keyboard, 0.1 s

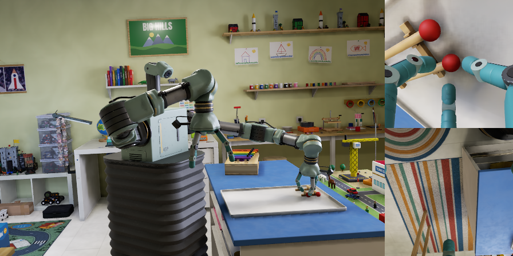R 33 227 1128, 0 100 0, 54 0 84, 142, tips 0 -82 147, 71 41 147, -71 41 147. L 529 513 1675, -1 97 24, 4 24 -97, 35, tips 0 26 146, 22 -13 147, -21 -13 146. Base. Camera 557, -1 11 99, 100 5 0

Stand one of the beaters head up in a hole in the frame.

L> a1 f4
